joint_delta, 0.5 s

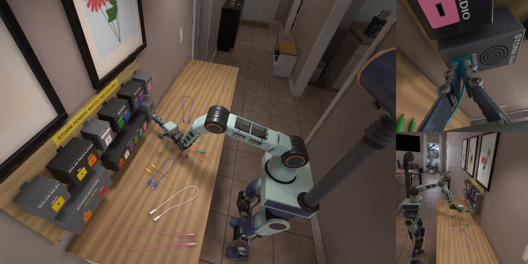R joints -5 68 -17 91 -147 63 -88, 770 -213 160, 85 -52 0, 1 0 100, 7. Torso joints 443. Base. Camera 335 625 992, 13 -69 -71, -97 -25 7

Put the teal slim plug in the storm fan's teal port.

R499495497510491505509523 B500500500
